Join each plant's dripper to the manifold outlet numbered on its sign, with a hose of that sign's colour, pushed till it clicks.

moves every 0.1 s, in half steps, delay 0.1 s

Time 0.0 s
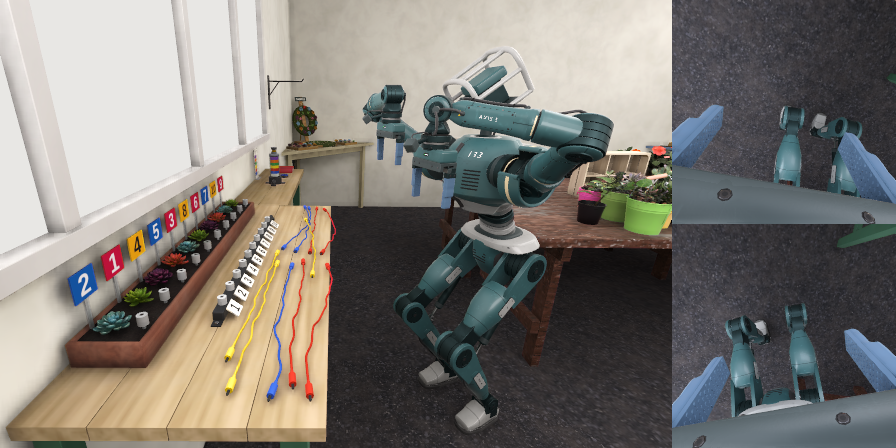C519 R548550559500600501463499593110e543507633 L560559463501600499463501593110e628516436

hold
R500496500 L500496500
R500486500e500486500 L500486500e500486500
R500472500e500472500 L500472500e500472500
R500460500e500460500 L500460500e500460500
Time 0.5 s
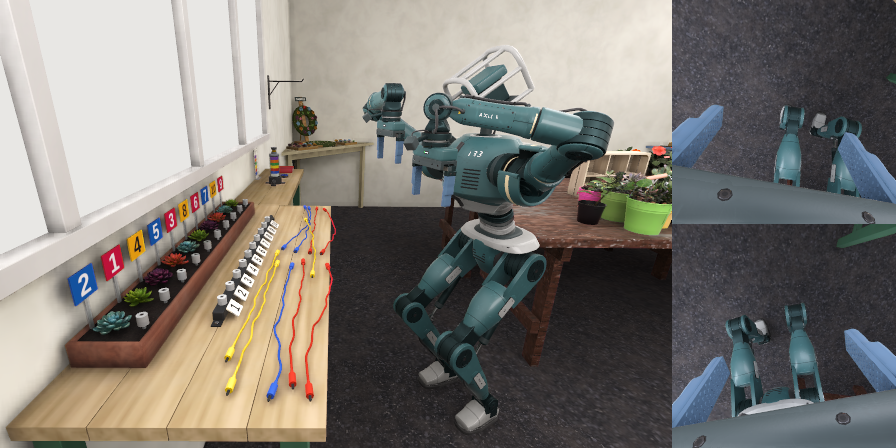C519 R547548559500600501463499593110e543506633 L560557463501600500463501593110e628516437

R500452500e501456498 L500452500e499456502
R500448500e501454498 L500446500e499454502
R500452500e501456498 L500452500e500456500
R500458500e500458500 L500458500e500458500
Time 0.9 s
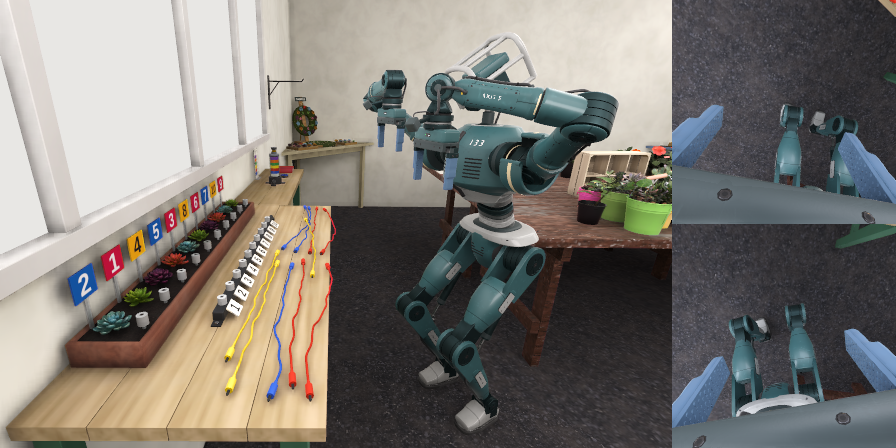C519 R547538559500600501463499593110e544497633 L560547463501600499463501593110e628506437

R500460500e500458500 L500460500e500458500
R500458500e500458500 L500458500e500458500
R500458500e500458500 L500460500e500458500
R500460500e500460500 L500460500e500458500
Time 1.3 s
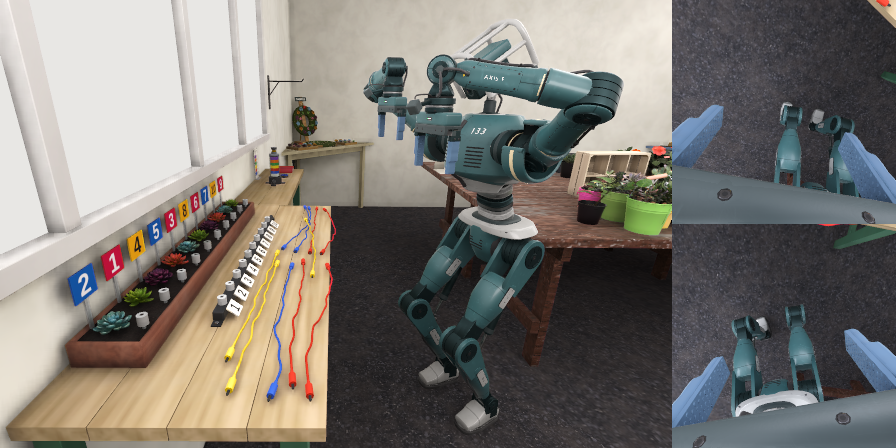C519 R547529559500600501463499593110e544488633 L560538463501600499463501593110e628497437

R500462500e500460500 L500462500e500460500
R500462500e500460500 L500460500e500460500
R500460500e500460500 L500460500e500460500
R500460500e500460500 L500460500e500460500
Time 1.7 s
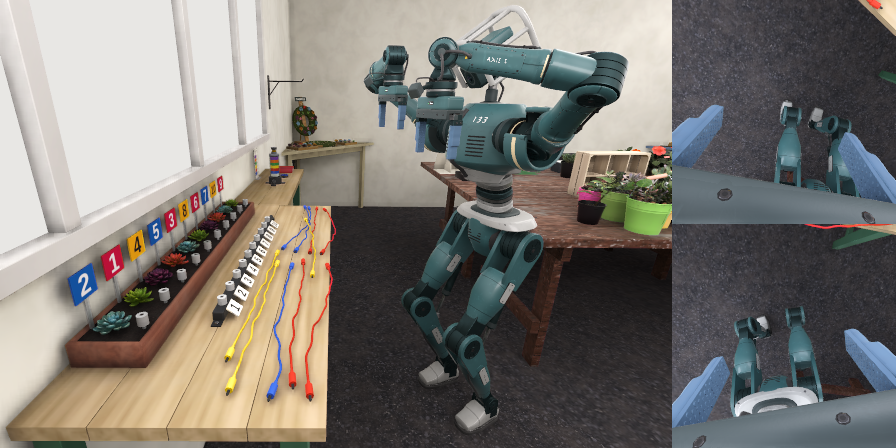C519 R547520559500600501463499593110e544480633 L560530463501600499463501593110e628489437

R500466500e499462502 L500466500e500462497
R500478500e496468502 L500478500e500468497
R500490500
R500498500
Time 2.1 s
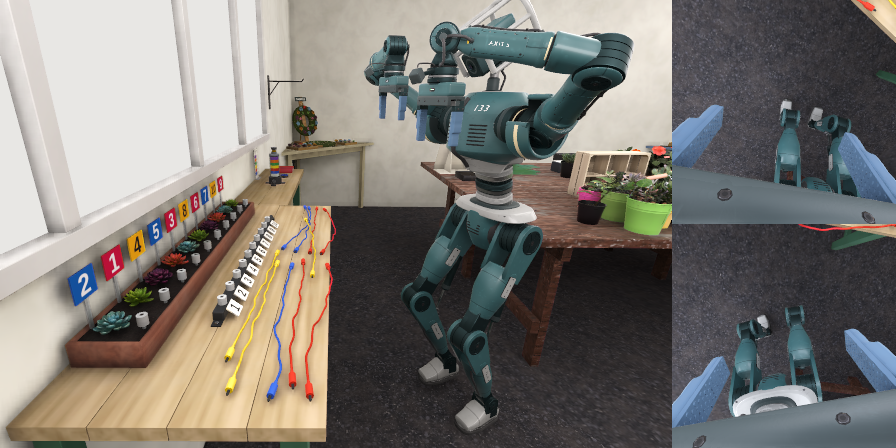C519 R548514559500600501463499593110e543472633 L560523463501600499463501593110e628481436

L500500500
hold
hold
B501500499
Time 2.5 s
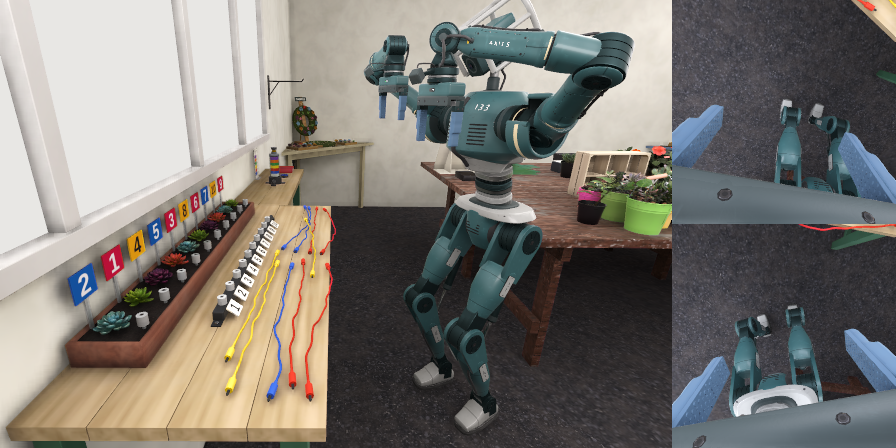C519 R547514559500600501463499593110e543472633 L560524463501600499463501593110e628481436

B506498496
B516495489
B528491481
B538488473
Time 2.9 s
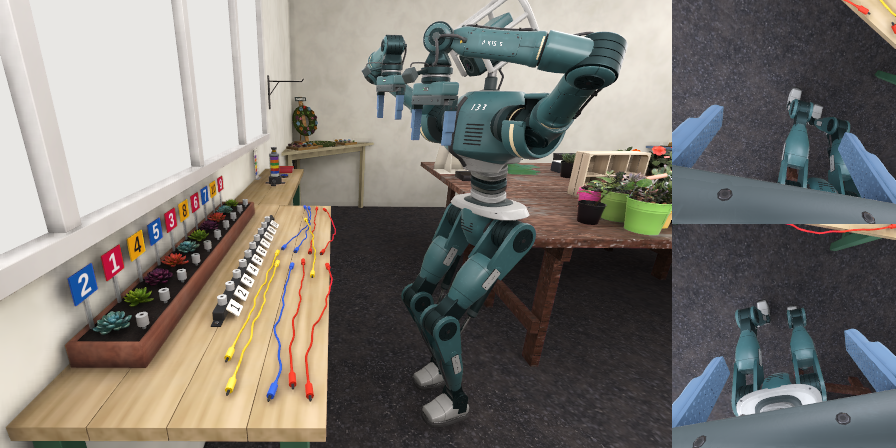C519 R544514561500600501465499594110e541471634 L554523465500600499465501594110e624481436

B547485467
B554483462
B560480458
B563479456
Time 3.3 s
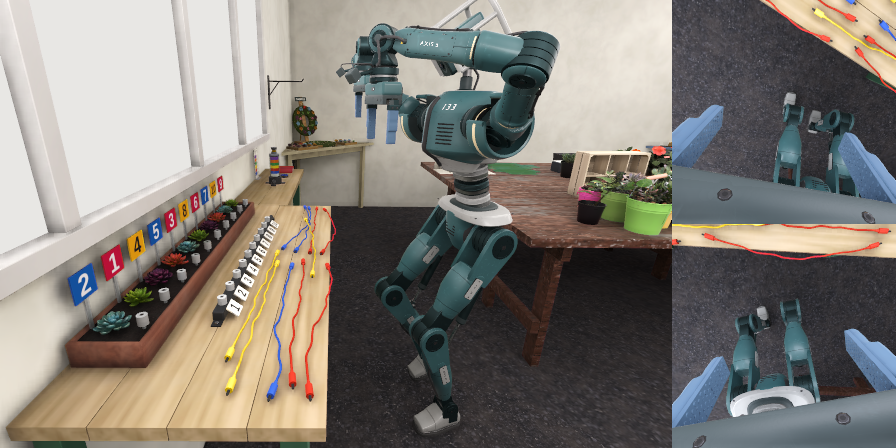C519 R526514567500600501473499596110e529471641 L528523471500600499473501596110e592481437

B565478455
B564478455
B561479456
B557481459
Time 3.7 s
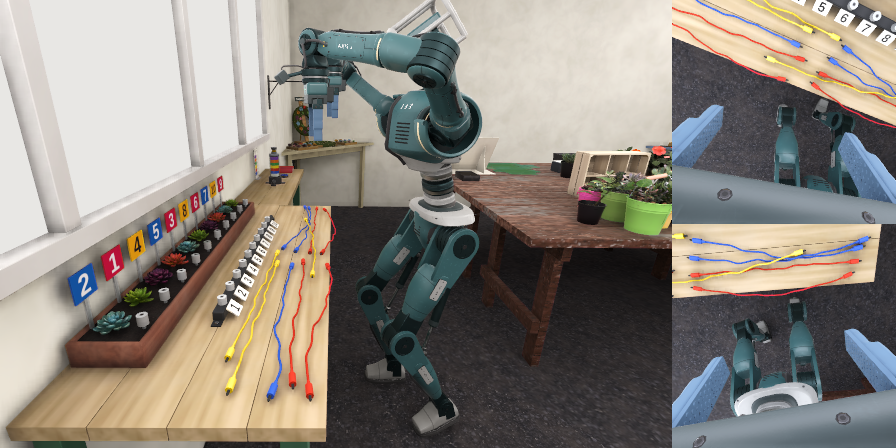C519 R495514583501600501488499599110e512471654 L483524487501600499487501599110e548481443

B551483464
B543486470
B534489476
B524493483
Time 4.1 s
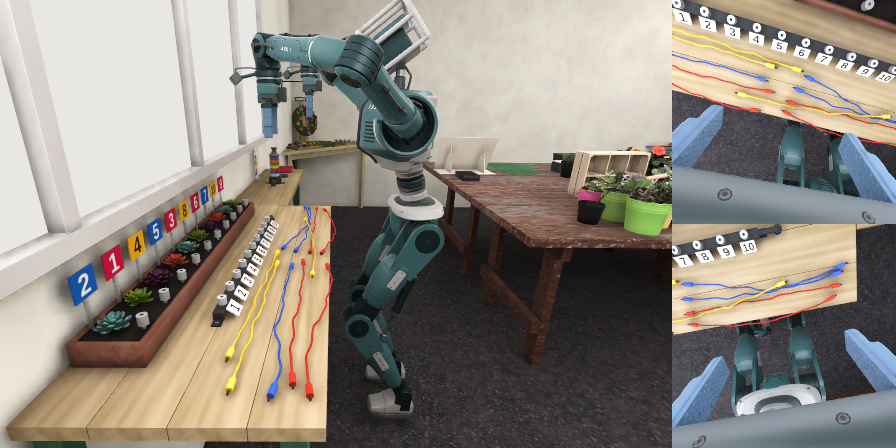C519 R476514596501600501498499600110e499471666 L454524502501600499497501600110e512481452

B513496491
hold
hold
hold
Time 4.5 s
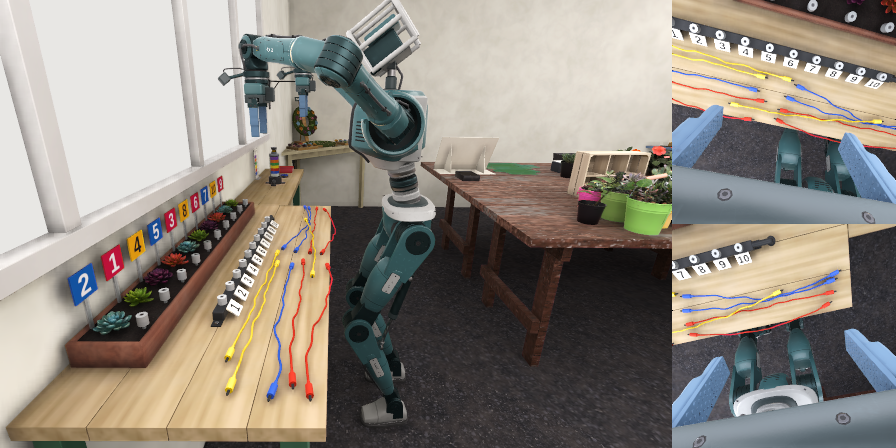C519 R472514600501600501500499600110e496472670 L448524506501600499500501600110e502481456

hold
hold
hold
hold
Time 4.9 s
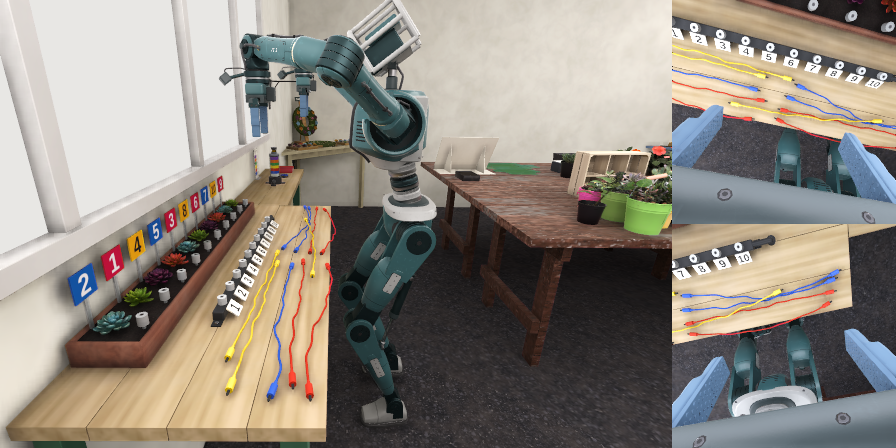C519 R472514600501600501500499600110e496471670 L448524506500600499500501600110e502481456

hold
R501502498498500499500
R507504492497502497500
R513506485492504493500
R520506477491504489500e501498498
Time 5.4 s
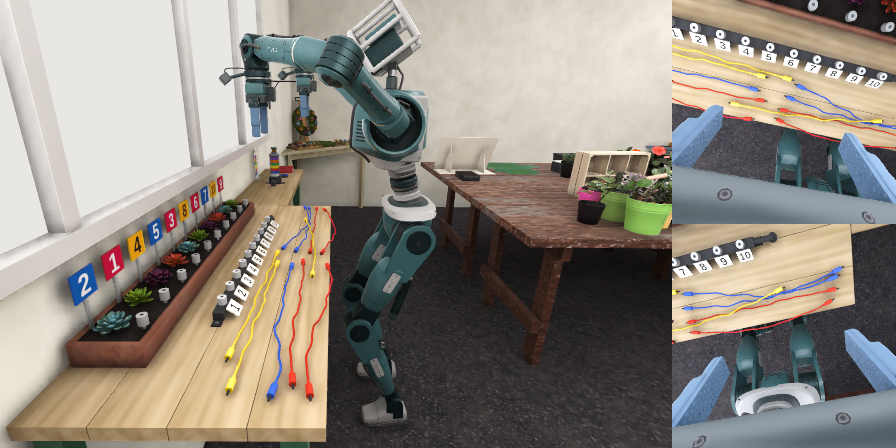C519 R473514599502600500501500600110e495472670 L448524506500600499500501600110e502481456

R525508471486506485500e501496498
R534510463484510481500e501496498
R541510456481512476500e498500499
R546506450478516470500e498500499
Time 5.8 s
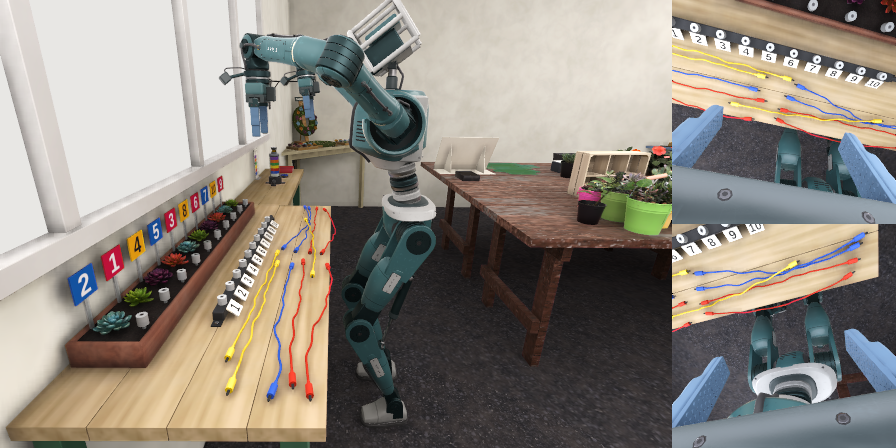C519 R478516593511599490506509599110e495471670 L448523506500600499500501600110e502480456

R549502442475520465500e498500499
R553498438474526462500e498500499
R554490433474532457500e498502499
R551480428474536451500e498502499
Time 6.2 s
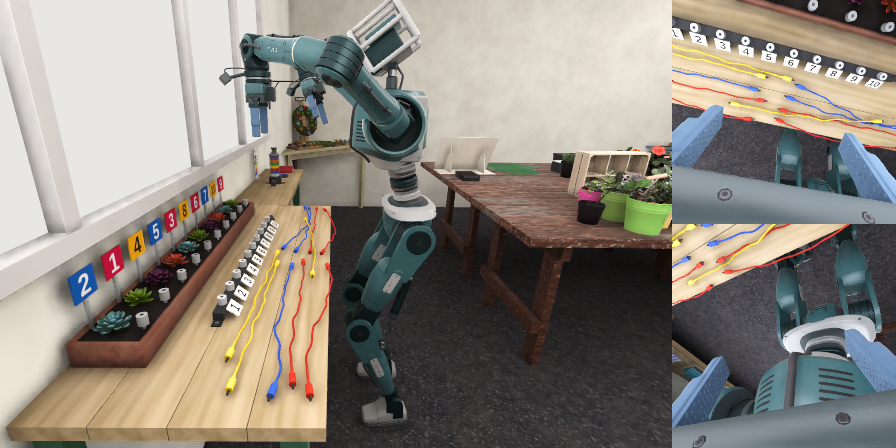C519 R490517579533589468528523593110e495471669 L448524506500600499500501600110e502481456

R545474426475542447500e498500499
R534466424477548444500e498500499
R520462425480554438500e497500497
R503460426483560430500e497502497
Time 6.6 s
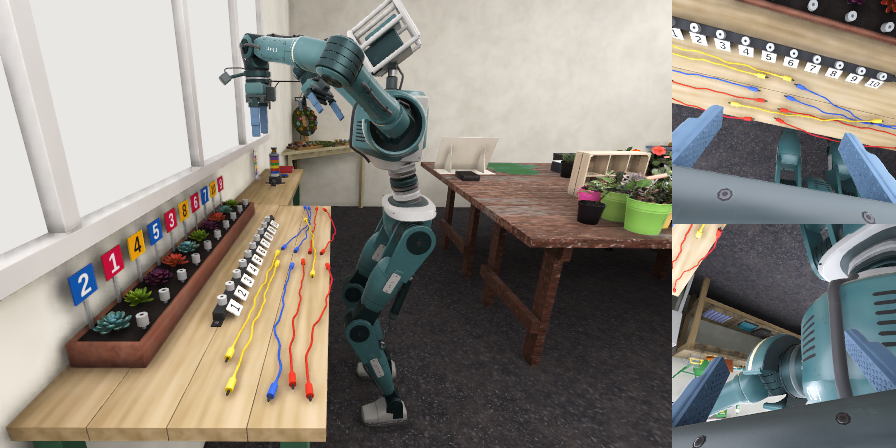C519 R499511563549564441565519574110e495471668 L448524506500600499500501600110e502481456

R482462429489566427500e497502497
R459472434493572423500e495502496
R436488443498578419500e494502498
R416510454503582416500e490506497
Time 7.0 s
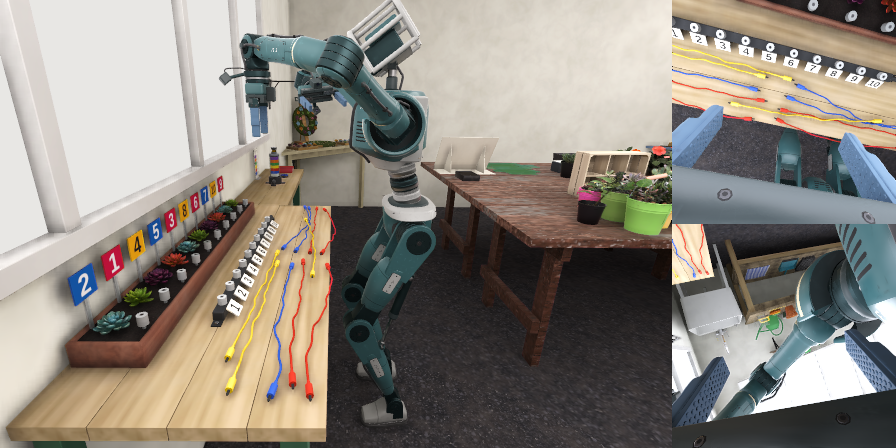C519 R494504549538534414592479533110e494471667 L448523506500600499500501600110e502481456

R403536472511584417500e488510495
R397566488516584419500e484512494
R400592506520584425500
R411614524525582431500
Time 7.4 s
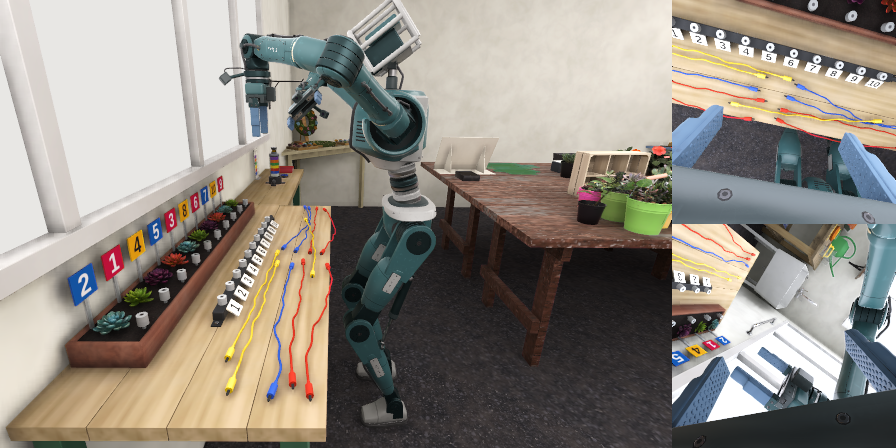C519 R474514544500531405567429477110e491472666 L448524506500600499500501600110e502480456

R425628541529578435500
R440634554531574442500e473524485
R457636566533572449500e470532485
R473634577536570455500e470534485
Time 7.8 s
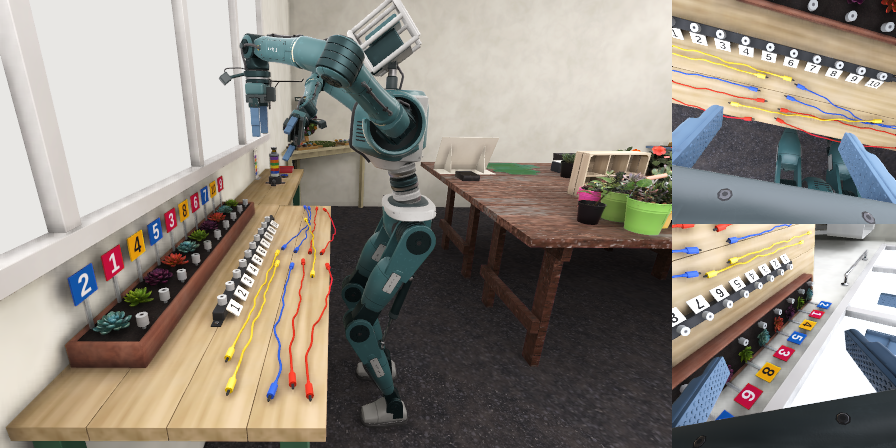C519 R459541553470557423506421439110e486477663 L448524506500600499500501600110e502480456

R490626586538566462500e472534481
R504616590540562466500e472534481
R516606595540560471500e472536484
R526592599539556476500e476536485
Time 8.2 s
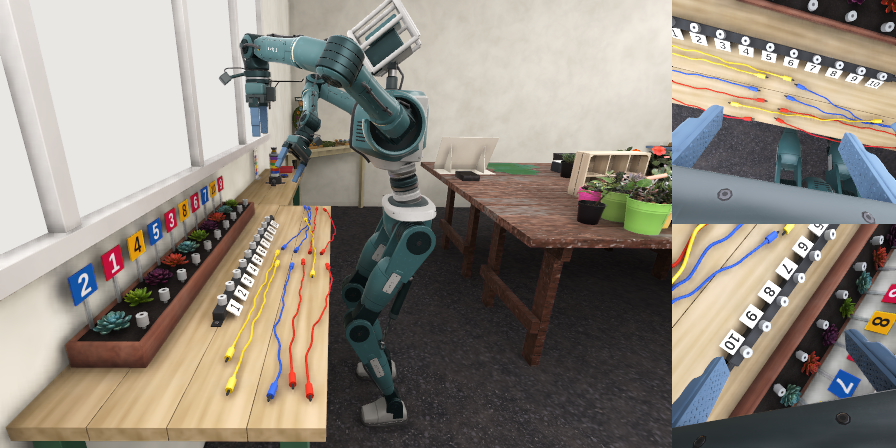C519 R458567571461583460454445430110e480485660 L448523506500600499500501600110e502481456

R533578600541550480500e479536482
R537562598543546484500e480534483
R540548592542542488500e480534483
R541536588539538491500e483534486
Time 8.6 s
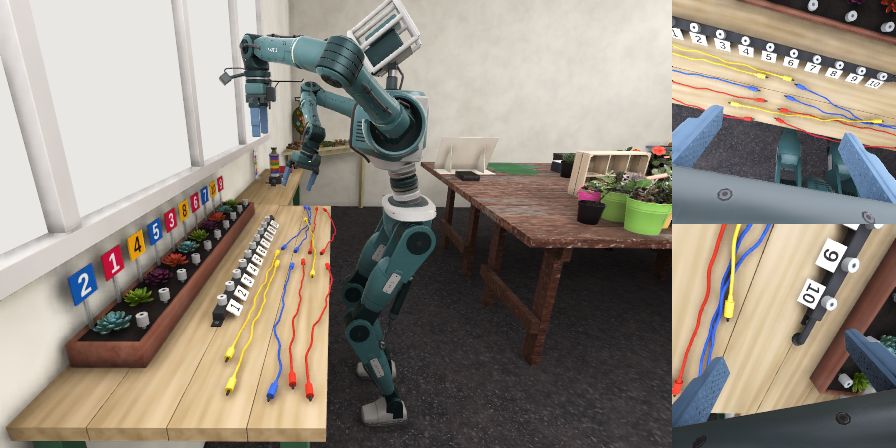C519 R465582592466594500424473440110e475493657 L448524506500600499500501600110e502481456

R540524582539532494500e485532487
R540516574538526496500e486530488
R535508564534522497500e489528488
R530502557531520500500e490524487
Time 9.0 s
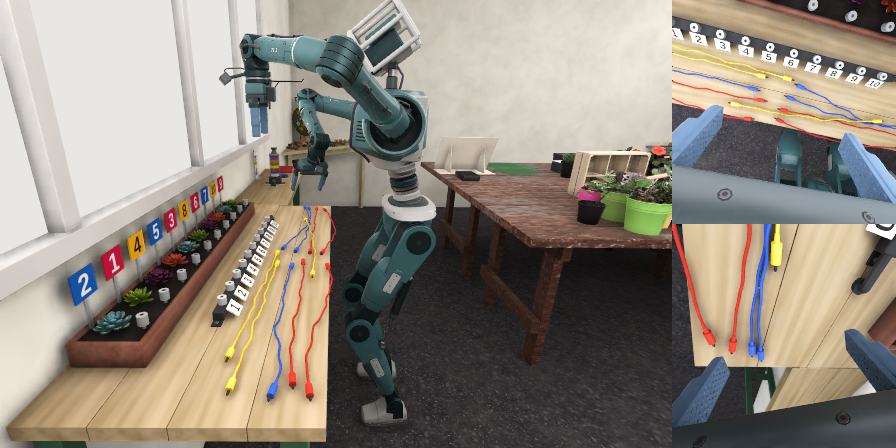C519 R473587607473592529413489452110e472500655 L448524506500600499500501600110e502481456

R528496550528516501500e492522491
R525494542524512502500e493520489
R518494534520510501500e495516493
R515494526517508502500e495516493
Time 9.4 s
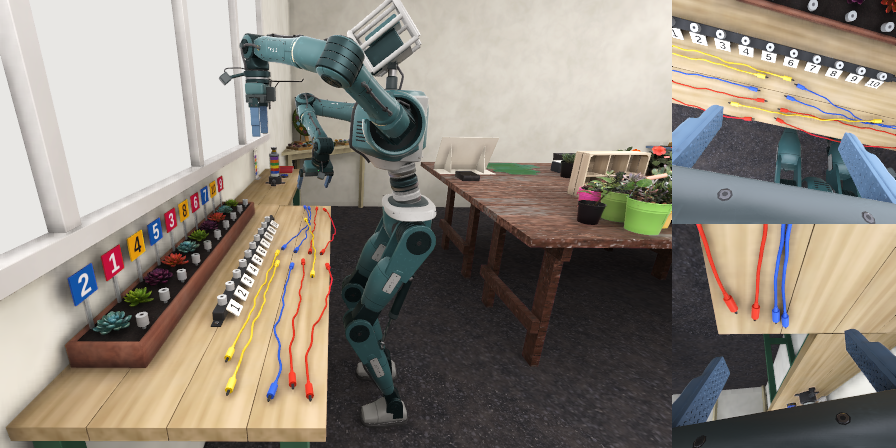C519 R479586618477583552407498463110e471504653 L448523506500600499500501600110e502481456

R510494519513506500500e498514493
R507496511507502501500
R503498505504500501500
hold
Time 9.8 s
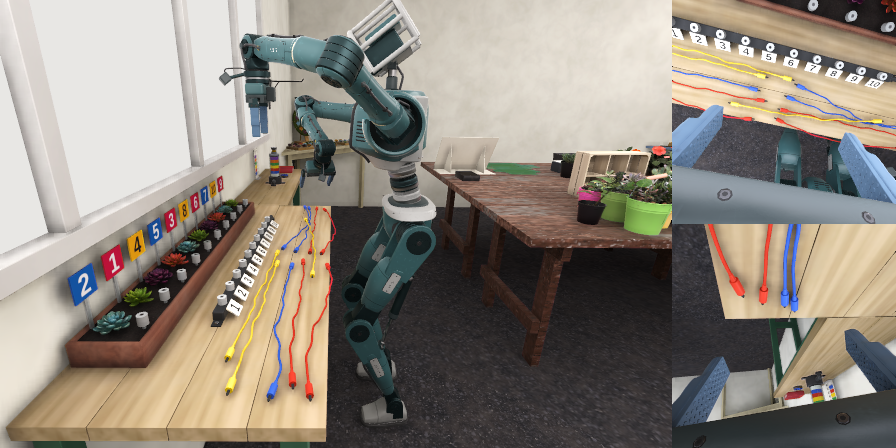C519 R481585622479578559406500466110e470507652 L448524506500600499500501600110e502481456

hold
R498504499500504500460 L504510501498506499460
R500510497500506500460 L510520503495512496460
R501516493500510500460 L518536507492520493460
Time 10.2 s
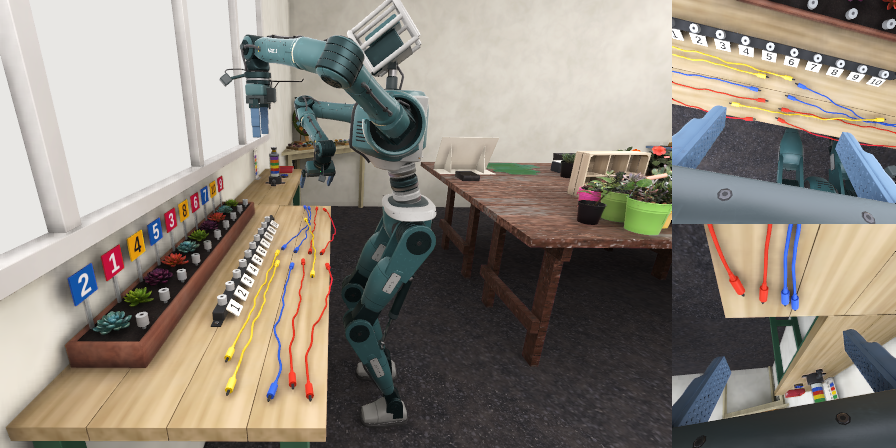C519 R481585622479578560406500467107e470507652 L449524506501600499501501600104e502481456

R502520491500514500460 L523550510489526491460
R502520491498514499460 L525558511488532490460
R501520493498514499460 L525560511487534491460
R502520494500512500460 L526560512487536491460e481506513
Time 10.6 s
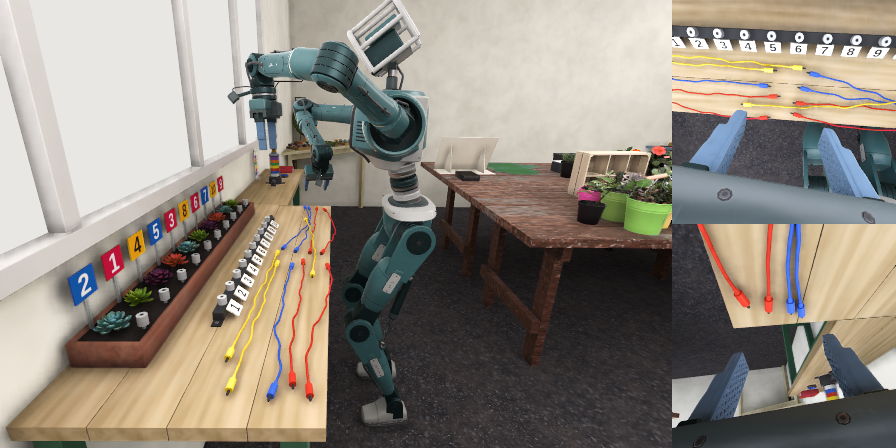C519 R482589620484578561403500475071e469511650 L453534508506599491519508598068e499483456

R504518493500510500460 L526560512488536490461e480504514
R504514495500510500468 L526560512488534490500
R504512495500508500500 L526560512488534490500
R504512495500506500500 L526558512488534490500
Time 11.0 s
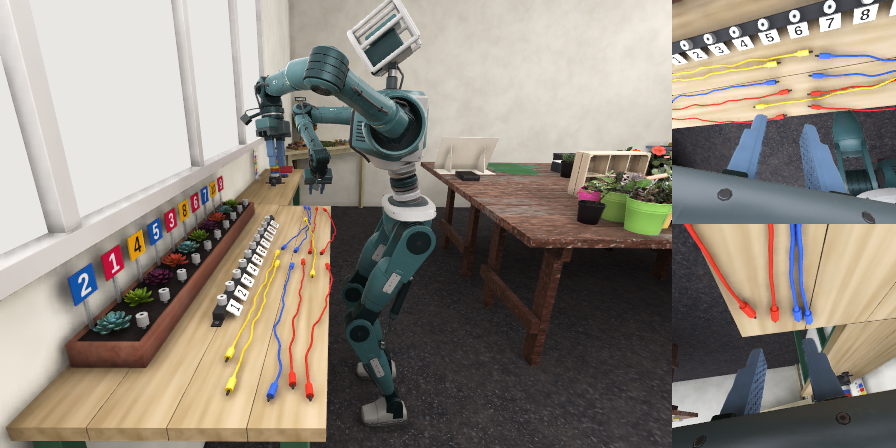C519 R482593619490578562401500484031e468514648 L459548511509597479548515587028e495485459

R505512497500506500500 L525558511488536490500
R507510498 L526558509488536490500
R506508500 L526558509488534490500e469510534
R506508500 L528556511488534490500
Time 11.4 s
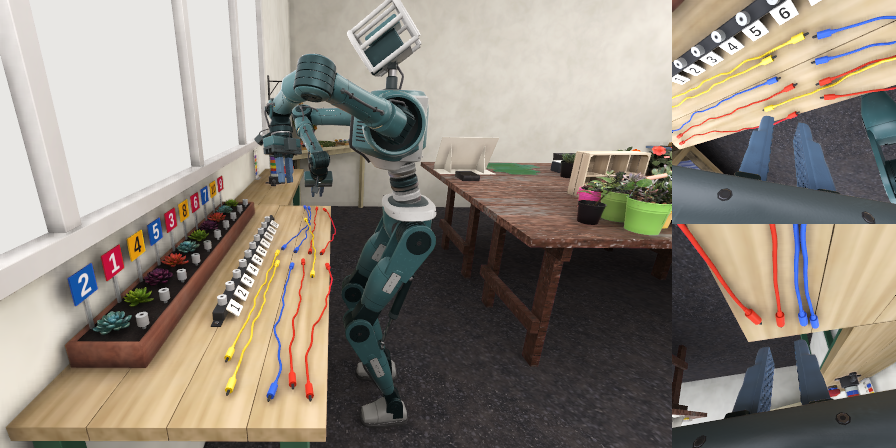C519 R484595618492578563401500487021e468516647 L465560513509594467570517570020e488488464

R507508501 L528556511488536490500
R507508501 L526556509488536490500
R507508501500498500500 L526556509488534490500
R509510502500496500500 L529554509488534490500
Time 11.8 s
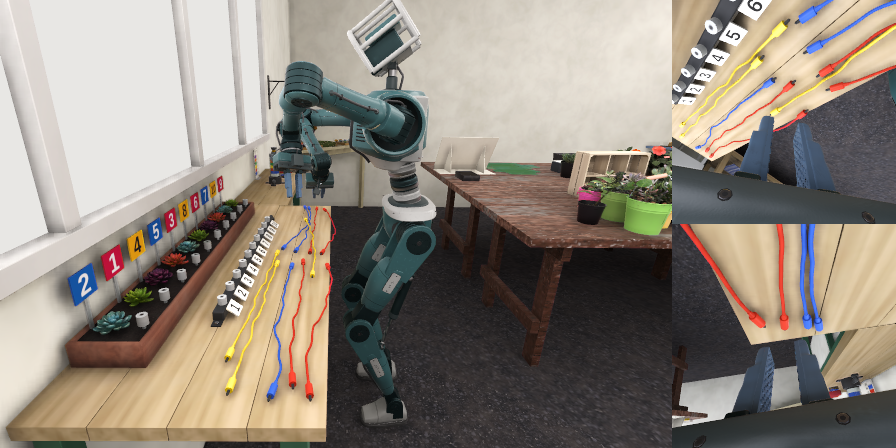C519 R485597619492578563401500487021e468518647 L470571515507590458585517551020e481491471

R509510505500494500500 L530554508488534490500
R510508506500494500500 L530554508489536491500
R509508505500492500500 L530554508489536491500
R509510505500490500500 L532552506488536490500e472530555
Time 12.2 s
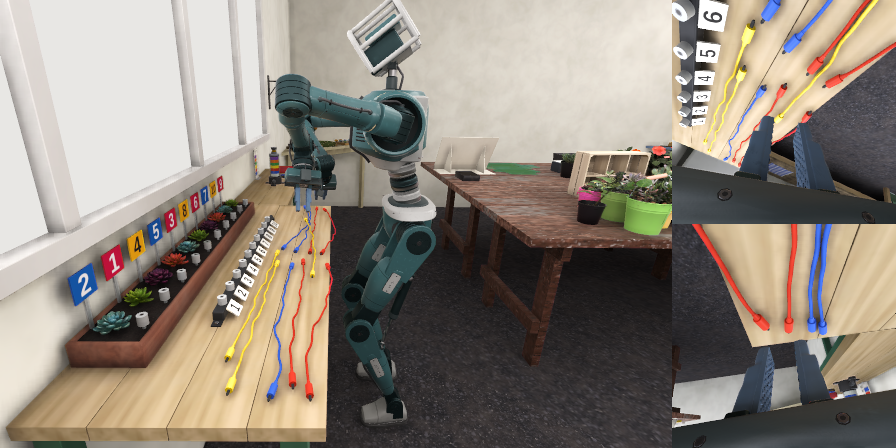C519 R487599619490578562401500483021e468519646 L476582517501586449596514526020e474498480

R510510506500490500500 L533552505488534490500
R512512508500490500500 L533550505488534492500
R512512508500488500500 L534550506489536491500
R512514508500488500500 L536548504489534491500
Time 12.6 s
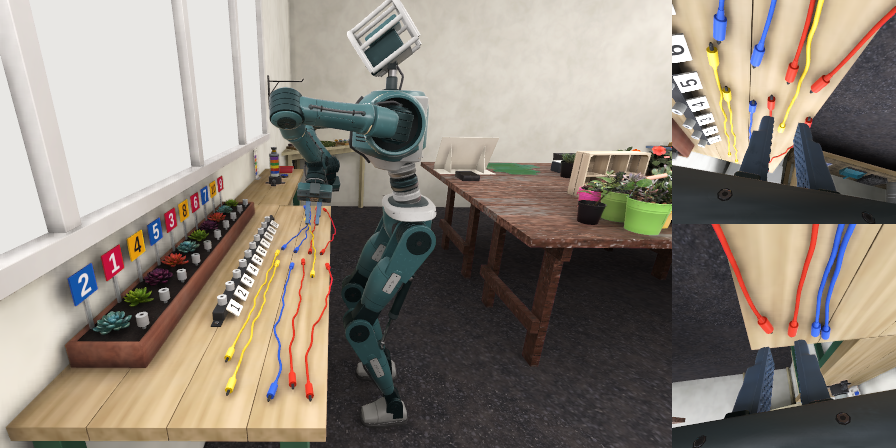C519 R489601621485578561403500475021e468521646 L484595519492581442600507496020e469505492

R510514506500488500500 L533546502489532491500
R509510505500490500500 L526534501492524493500
R507506504500492500500 L517522502495516496500
R503504503 L509510502497508497500
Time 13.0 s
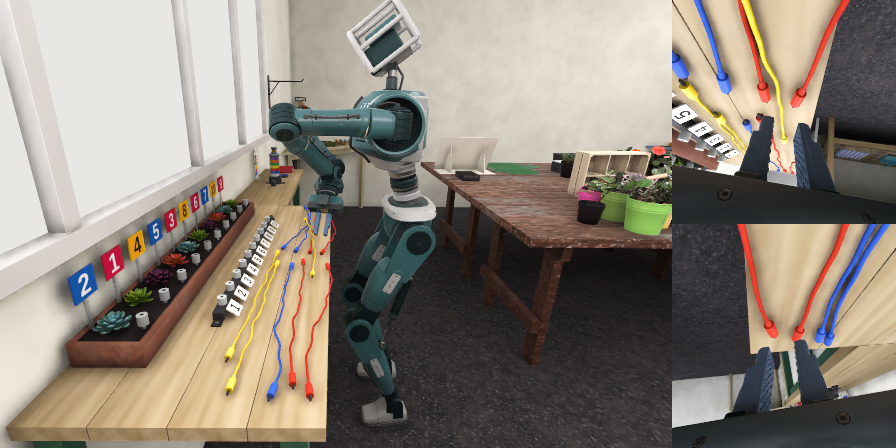C519 R491604622480578560405500468021e468523645 L490603520484578440597501477020e466514502

hold
L500500500
hold
R502502501 L501502498
R501510511504500501500 L501512493496500502500
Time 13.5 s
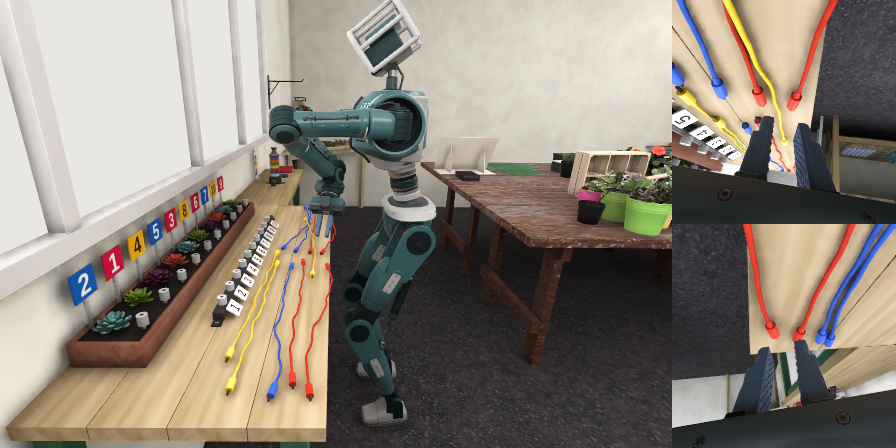C519 R491604622479578560406500467021e468523644 L491604520483578439596500473020e466516504

R502522523509500502500 L502522486493500502500
R503534534512500505500 L501534477492500503500
R502542538513500506500 L501540474492500503500e504544498
R501540530512500505500 L501538480493500502500e506548490
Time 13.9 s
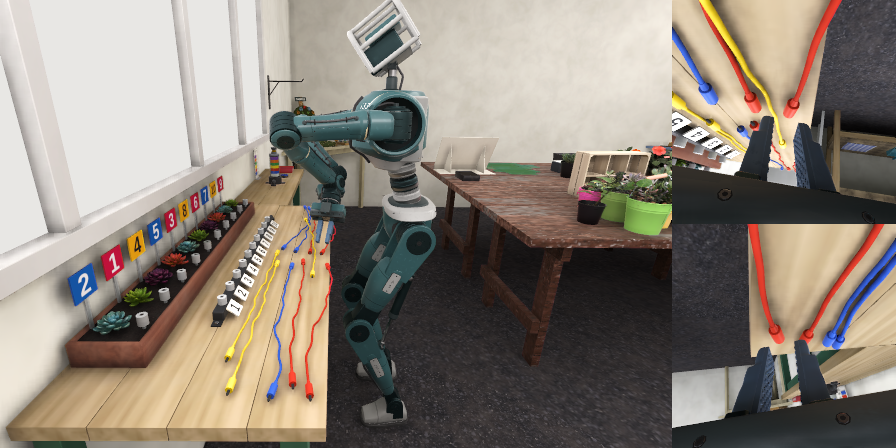C519 R492608627478574563406500467021e468527644 L492608517482575436596500473020e466520506

R498532517 L500530487e506536490
R499520507 L500520494e504520495
R500510503 L500510497
hold
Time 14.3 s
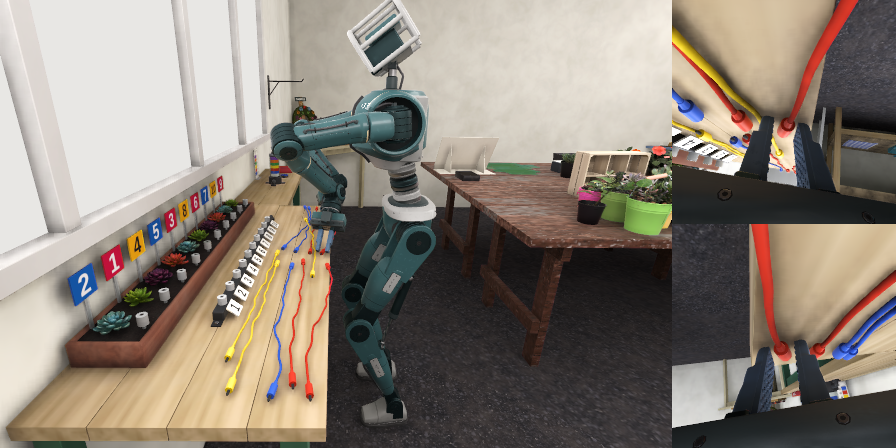C519 R492615631476570567406500466021e469532643 L492615514482572434596500473020e467527504

R502506501500500500479 L500502500500500500479
hold
hold
hold
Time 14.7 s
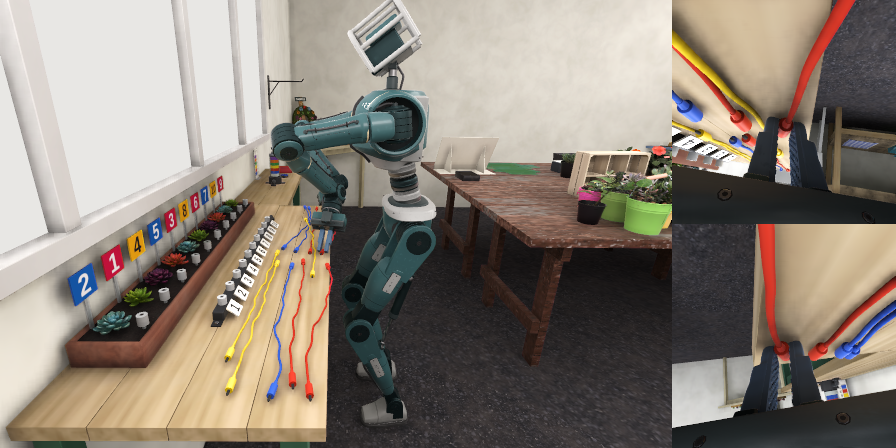C519 R493615631476569568406500466012e469532643 L492615514481572433596500473012e467528504

hold
hold
R494496498494502500500 L499494502503500500500
R494484495490502499500 L496482502507498501500
R489462491484504500500 L490462499514494502500
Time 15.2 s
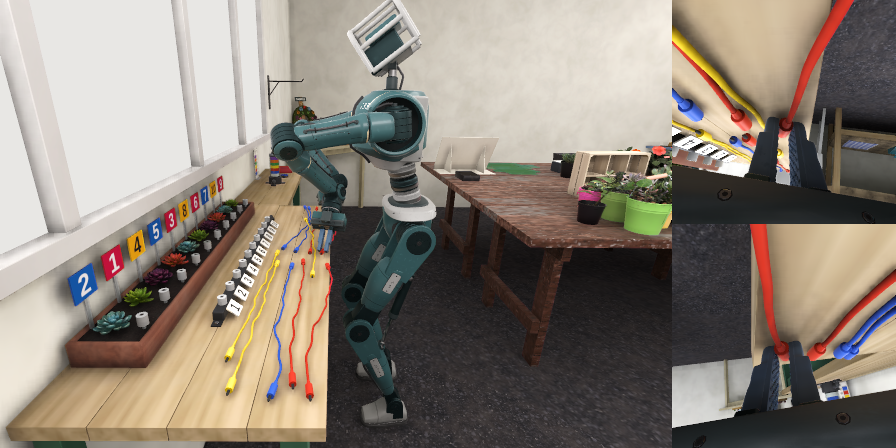C519 R492614631476571567406499467011e469532643 L492614514482573434596500473011e467527504

R480442486480506499500 L481446494521490503500
R464428480476508498500 L465434486524488502500e523436390
R450420475474510499500e510450538 L449428477524486502500e544436369
R441420470473510501500e529412562 L441430473526484504500e560450362
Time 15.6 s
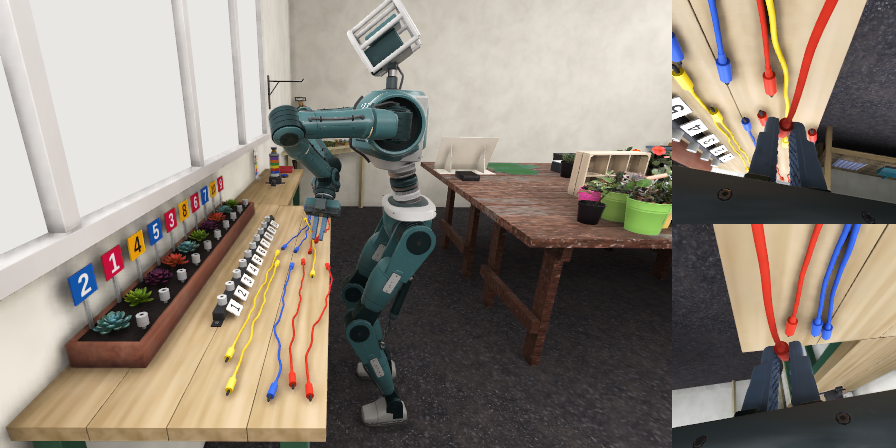C519 R488604628480579558404496471011e470519653 L487604513484581443598505480011e469516489

R435422468469510500500e534410558 L437432475527484505500e571452377
R430426461467510498500e537430553 L434436475530484505500
R428434454467512498500 L433444480532484506500
R425444446466512500500 L433454482533484507500
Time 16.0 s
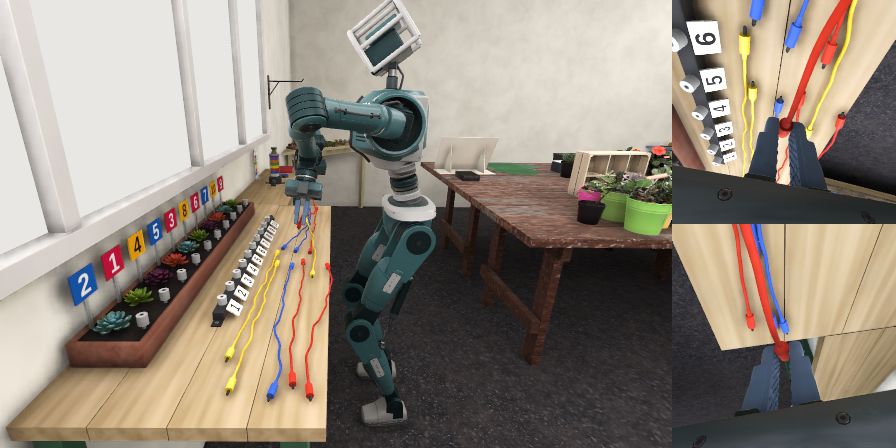C519 R472586620484591539402491481011e477503665 L472588506487591461599511495011e483505463

R423452439466512500500 L435462487533484507500
R424464432466510500500 L437472491534482506500
R423474426463510500500 L440482496536482507500
R426486423463512500500 L445492500535484509500
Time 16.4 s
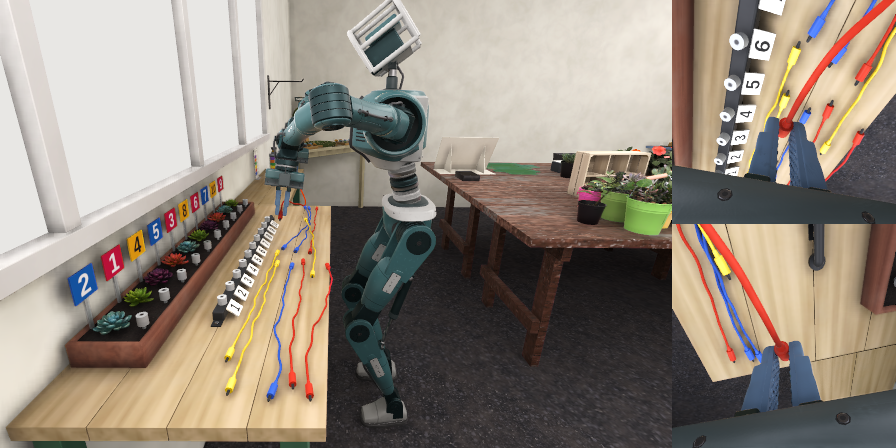C519 R456576606487598516401489492011e479500668 L459581504487598483598515511011e497503450

R427494419465512501500e481518476 L451500502533486507500
R430504416465510501500e478522468 L455510506533486507500
R431512415466510500500 L458516509533486507500
R435518413466510500500 L464522511533488507500
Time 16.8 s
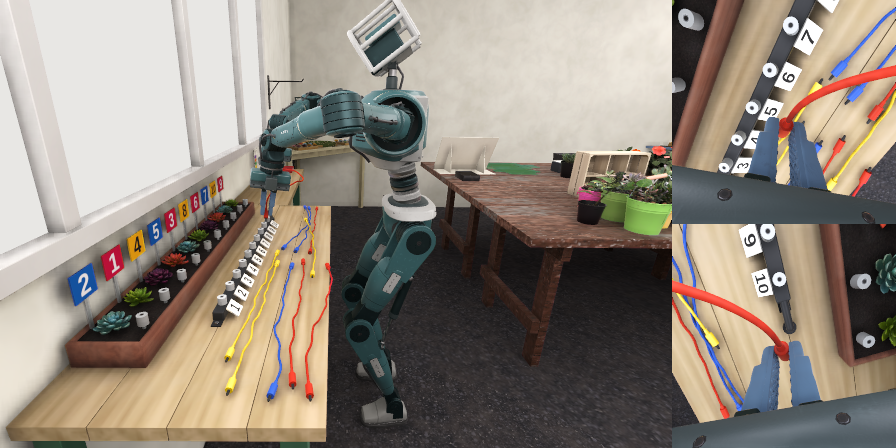C519 R441576589488599491401488504011e476503663 L449582504482598505596516525011e503507446

R436522411467510501500 L468526512533488507500e512516492
R439526411467508501500 L473528513533488507500
R441526410467508501500 L475528513532490509500
R445528408466508500500 L480530514532490506500
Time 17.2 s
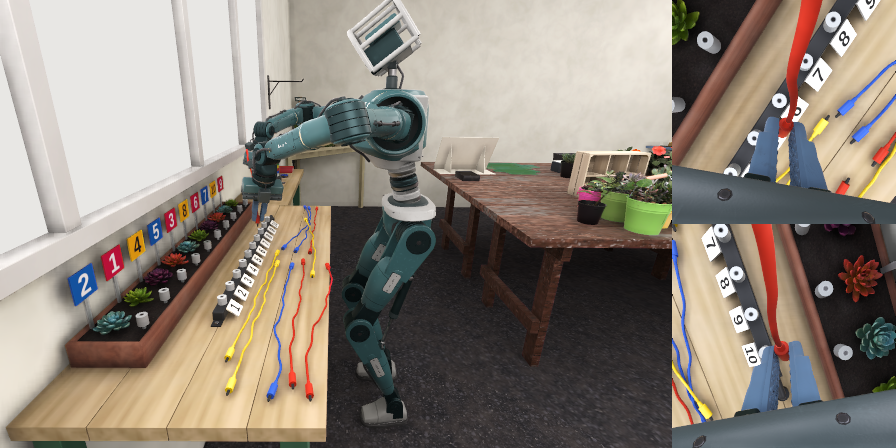C519 R429579573487595472401490512011e470512654 L443586507477594524593513535011e506510444

R446526406466508500500 L483528514532492506500
R448520408466508500500e487550436 L487522510534492506500
R450516407466508500500 L489518507536492507500
R457514418467508501500 L489516507534492506500
